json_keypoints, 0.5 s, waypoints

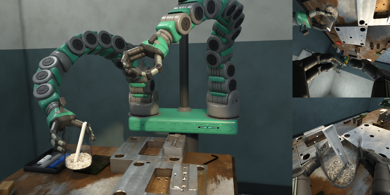R 797 -238 156, 53 72 -46, 80 -60 -2, 78, tips 0 -51 146, 12 44 147, -12 45 147. L 742 -64 358, 66 -44 -61, 35 90 -27, 35, tips 0 26 130, 12 -25 130, -12 -25 130. Camera 1539 173 433, -95 -24 -18, -24 97 -3
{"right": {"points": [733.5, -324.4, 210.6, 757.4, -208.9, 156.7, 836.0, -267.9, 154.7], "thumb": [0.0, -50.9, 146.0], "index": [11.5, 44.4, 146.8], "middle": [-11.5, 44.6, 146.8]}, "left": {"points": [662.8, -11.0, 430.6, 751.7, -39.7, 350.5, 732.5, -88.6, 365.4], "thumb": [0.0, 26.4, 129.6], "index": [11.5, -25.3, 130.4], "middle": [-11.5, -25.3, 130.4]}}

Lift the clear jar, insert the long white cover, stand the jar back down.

{"right": {"points": [711.0, -316.3, 146.9, 773.3, -215.3, 101.3, 824.5, -281.4, 101.5], "thumb": [0.0, -32.8, 145.2], "index": [11.5, 29.0, 145.7], "middle": [-11.5, 29.2, 145.7]}, "left": {"points": [662.9, -11.8, 430.3, 751.8, -40.1, 350.0, 732.6, -89.3, 364.8], "thumb": [0.0, 27.2, 129.6], "index": [11.5, -25.4, 130.3], "middle": [-11.5, -25.4, 130.3]}}
